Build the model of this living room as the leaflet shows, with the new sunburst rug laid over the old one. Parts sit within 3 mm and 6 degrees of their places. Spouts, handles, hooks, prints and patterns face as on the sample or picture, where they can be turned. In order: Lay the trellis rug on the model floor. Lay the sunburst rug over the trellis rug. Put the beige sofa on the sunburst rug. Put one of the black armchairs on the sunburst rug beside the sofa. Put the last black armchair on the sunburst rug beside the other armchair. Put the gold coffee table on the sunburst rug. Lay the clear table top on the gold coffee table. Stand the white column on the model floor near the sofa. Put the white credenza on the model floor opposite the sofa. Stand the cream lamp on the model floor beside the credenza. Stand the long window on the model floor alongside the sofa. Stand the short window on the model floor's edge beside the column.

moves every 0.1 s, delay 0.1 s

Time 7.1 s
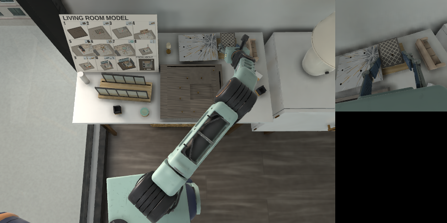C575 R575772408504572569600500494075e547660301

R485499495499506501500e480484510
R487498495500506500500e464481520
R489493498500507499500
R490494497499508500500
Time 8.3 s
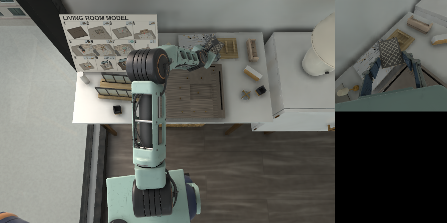C575 R549766394541575552578501437075e474647317

R474498470498526500500
R475500468498526500500
R476501466499526500500
R477503463499526501500
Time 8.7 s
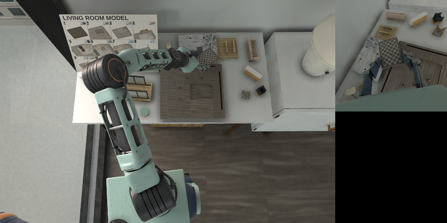C575 R537764381557575533549500413075e454649311

R480505461499526501500e491495493
R485508458499525501500e501494498
R492512456499523501500e508494501
R500514461499517501500e512496504
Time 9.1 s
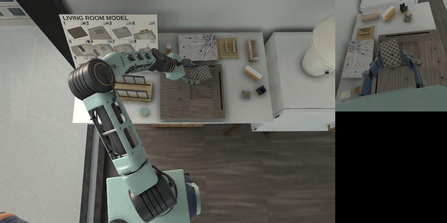C575 R529767364564576510514501401075e452647309

R507513470499510500500e513498505
R507509483
hold
hold
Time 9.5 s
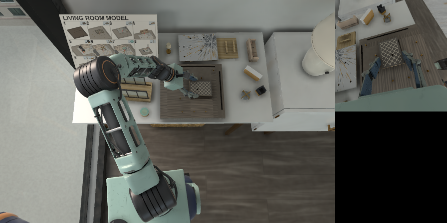C575 R531771353564577501501500400075e455647310

R500500500500501501500
R503504498
R505507497500501501500e507502504
R503508498500501500500e507504505
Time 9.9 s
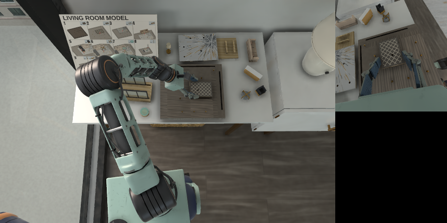C575 R532773352563577500500500400075e457647311

R501508500e505504504
R500508500e503504503
R500508499e503504503
R500506500e503503503
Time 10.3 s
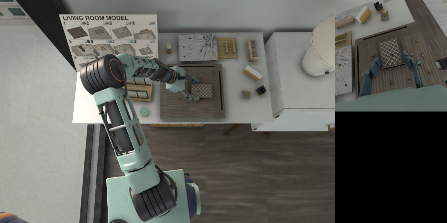C575 R533776352564577500499500400075e459649313

R500505500e504503503
R500503500
hold
hold
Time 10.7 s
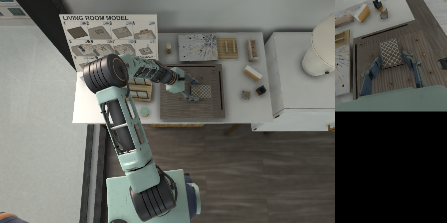C575 R533778352564577500500501400075e460650314

R500501500500500500517
hold
hold
hold
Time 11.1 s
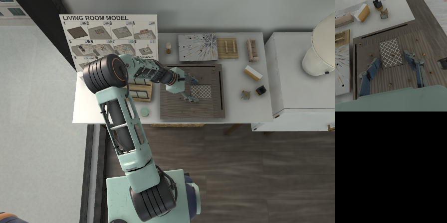C575 R533778352564577500500501400091e460650314

hold
hold
R499498500
R498494500
R496489500e507487497
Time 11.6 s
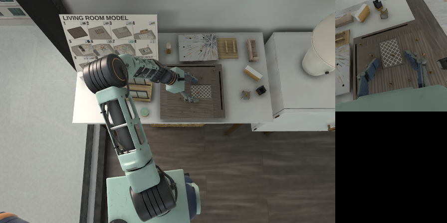C575 R532777352564577500500501400092e460649313

R495486500e512482496
R496487500e509484495
R496490500e507489496
R497494500
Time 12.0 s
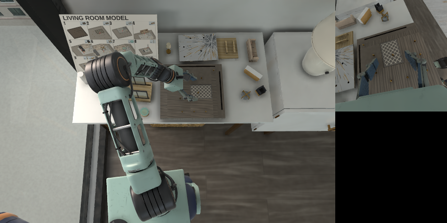C575 R530772352564577500500501400092e464642311

R500497500
hold
hold
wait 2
R499500498499500501500
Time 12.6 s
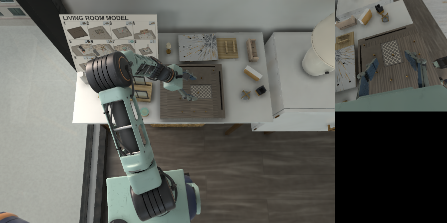C575 R530771352564577500499501400092e464642311

R499499494498500503500e515490499
R499496490498499504500e526483498
R499493488498498505500e532478495
R497488490499497505500e537474491
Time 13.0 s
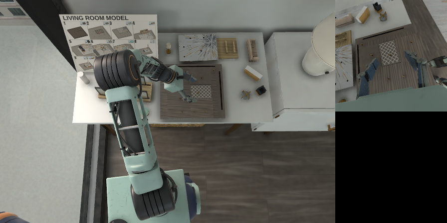C575 R530769348559580499501498400092e473635310

R497483494500496505500e541472486
R498477499502494505500e542470481
R499472503504493504500e540470476
R500467507506492502500e537471473
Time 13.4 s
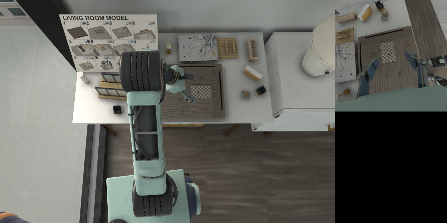C575 R529759347554584506510501400092e490623302

R501466509506492501500e530474472
R502466510507492500500e523478473
R503470509507493499500e518482475
R503477507505495498500e512488482
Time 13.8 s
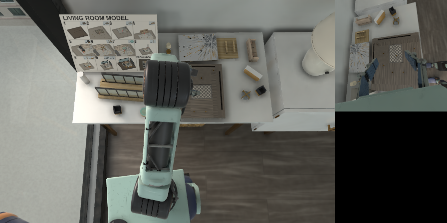C575 R530745351552583521521512403092e501613290

R502485505503497498500e506493489
R500493503e502497495
hold
hold
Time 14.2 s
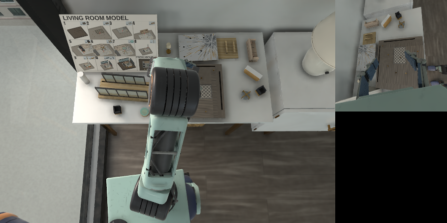C575 R530741352553581525524514404092e503611287

hold
B500499500
B501496500
B502492500
R501501500 B503488500
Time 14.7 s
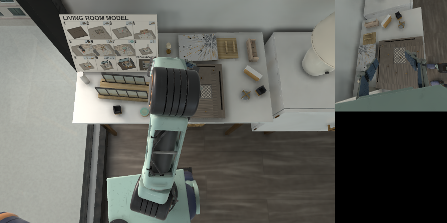C575 R531741353553581525524514404092e504611288

B503484500
B504480500
B505476500
B506473501
